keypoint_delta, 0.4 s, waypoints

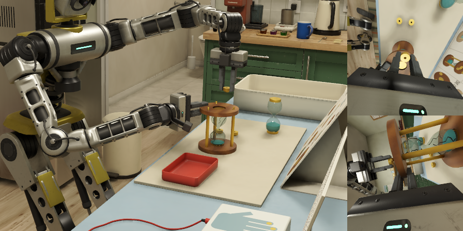R 111 512 1775, 79 0 62, 0 100 0, 12. L 186 453 1816, 0 100 0, 91 1 -42, 24. Base. Camera 1451, 1 29 96, 100 -3 0

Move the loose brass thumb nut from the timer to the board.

R500491500500512500500489500 L567521532467500499533500501 B500500500
